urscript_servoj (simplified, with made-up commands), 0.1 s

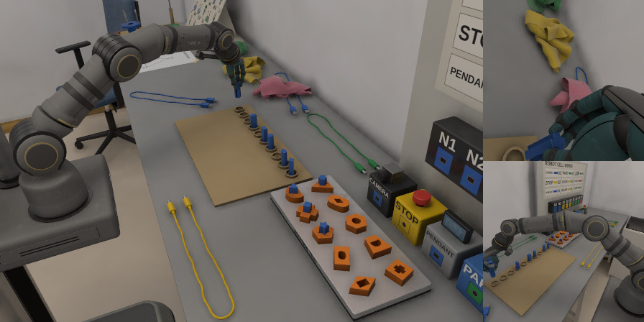R joints -11 50 20 55 0 42 -25, 620 272 103, 0 0 -100, 71 70 0, 11, tips 12 27 104, 20 52 105, 5 50 105. Torso joints 525. Base. Camera 247 -883 635, 25 79 -56, 93 -35 -7
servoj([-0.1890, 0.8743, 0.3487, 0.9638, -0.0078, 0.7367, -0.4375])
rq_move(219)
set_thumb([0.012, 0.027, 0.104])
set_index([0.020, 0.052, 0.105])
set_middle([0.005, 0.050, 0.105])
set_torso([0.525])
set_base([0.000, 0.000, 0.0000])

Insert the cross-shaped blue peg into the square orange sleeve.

servoj([-0.1930, 0.8706, 0.3476, 0.9401, -0.0085, 0.7630, -0.4330])
rq_move(255)
set_thumb([0.013, 0.037, 0.101])
set_index([0.019, 0.047, 0.103])
set_middle([0.006, 0.044, 0.103])
set_base([0.000, 0.000, -0.0001])
